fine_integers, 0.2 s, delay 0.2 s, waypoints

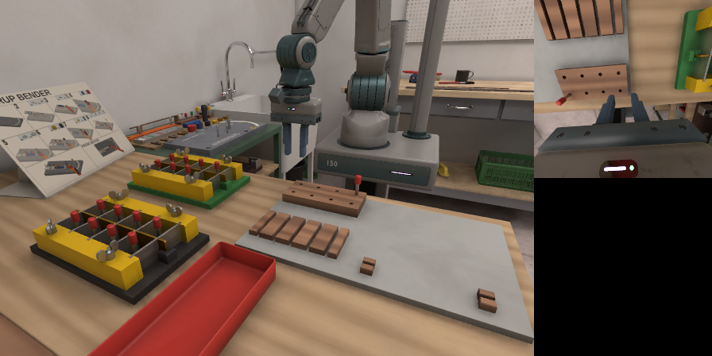R 382 -103 132, 0 0 -100, -1 -100 0, 28. Base. Camera 1043 167 371, -81 -43 -40, -46 89 -3
38245,-10314,13160,31376,-150,-36,2841,0,0,0

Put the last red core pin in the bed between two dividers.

37155,80,13600,31368,-53,-53,2841,1,2,3
